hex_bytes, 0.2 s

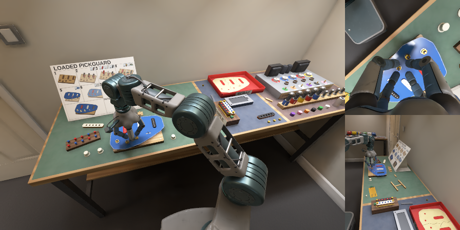R -191 545 436, 0 100 0, -37 0 93, 28, tips 0 -23 158, 23 0 158, 0 24 157, -23 0 157. Base. Head -3 44. Camera 614, 0 69 72, 100 0 0

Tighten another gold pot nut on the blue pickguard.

85B7F87FB7FF8002A7D35800800800800800800800800800800800800800800800800800
